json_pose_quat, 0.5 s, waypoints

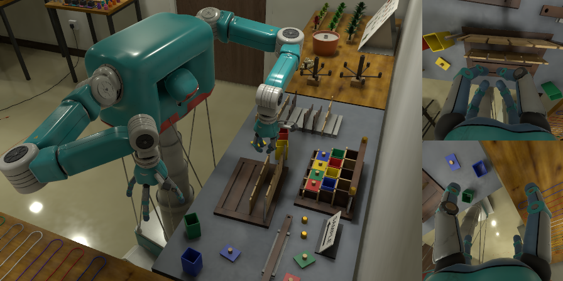R 327 -384 289, -1 -1 -100, -91 -42 1, 126, tips 0 -73 123, 72 0 123, 0 72 123, -72 0 123. L 417 55 189, -5 4 -100, 89 -45 -6, 22, tips 0 18 123, 18 0 123, 0 -18 123, -18 0 123. Base. Camera 901 -855 1045, -48 61 -62, 81 58 -5
{"right": {"position": [0.327, -0.384, 0.289], "rotation": [0.007, 0.841, -0.541, -0.001], "gripper": 0.126, "thumb": [0.000, -0.073, 0.123], "index": [0.072, 0.000, 0.123], "middle": [0.000, 0.072, 0.123], "ring": [-0.072, 0.000, 0.123]}, "left": {"position": [0.417, 0.055, 0.189], "rotation": [0.031, -0.850, -0.526, 0.009], "gripper": 0.022, "thumb": [0.000, 0.018, 0.123], "index": [0.018, 0.000, 0.123], "middle": [0.000, -0.018, 0.123], "ring": [-0.018, 0.000, 0.123]}, "base": [0.000, 0.000, 0.000]}

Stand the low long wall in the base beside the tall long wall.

{"right": {"position": [0.328, -0.383, 0.289], "rotation": [0.007, 0.841, -0.540, -0.003]}, "left": {"position": [0.418, 0.057, 0.189], "thumb": [0.000, 0.017, 0.122]}, "base": [0.004, -0.011, 0.256]}
